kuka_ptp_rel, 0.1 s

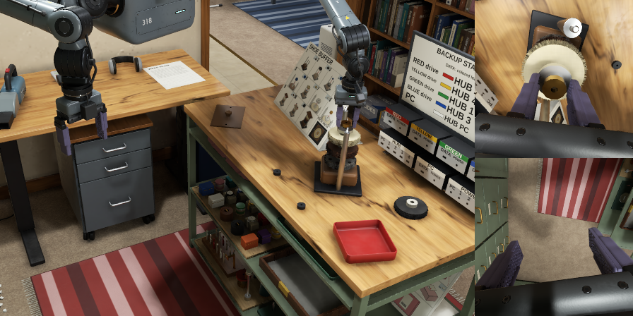R joints 16 110 -20 130 -75 12 125, 300 -463 395, 0 0 -100, 0 100 0, 94. L joints 96 38 -126 75 -59 13 -104, 563 343 231, 0 0 -100, -80 -60 0, 40. Torso joints 674. Base. Camera 1325 -1101 1099, -54 64 -54, 75 66 3

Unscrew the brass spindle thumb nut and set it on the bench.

L: PTP_REL {A1 0.16, A2 -0.32, A3 -0.61, A4 -0.28, A5 0.49, A6 0.55, A7 -5.50}
L: GRIP(0.0)
